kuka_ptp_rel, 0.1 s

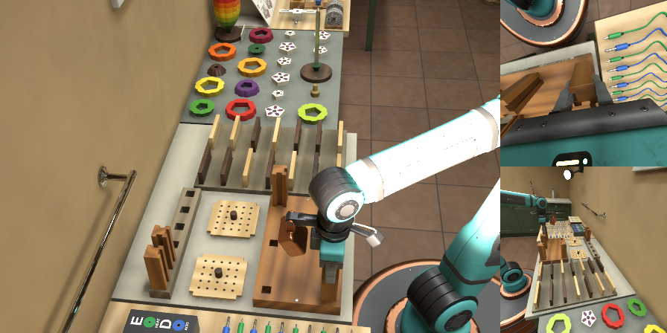R joints -5 -26 125 0 80 30, 391 31 924, 0 0 -100, 41 91 0, 36. Camera 723 760 1928, -17 -73 -66, -96 27 -5

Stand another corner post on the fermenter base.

PTP_REL {A1 -0.05, A2 0.00, A3 0.08, A4 0.00, A5 -0.09, A6 0.05}
GRIP(25.6)
